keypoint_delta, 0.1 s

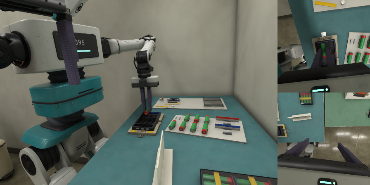R -166 32 247, 0 100 0, -46 0 -89, 128. L 18 269 756, 0 100 0, 95 0 -31, 17. Base. Camera 329, -2 23 97, 99 10 0

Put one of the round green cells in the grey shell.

R500500500 L500502500494501501505501498 B500500500
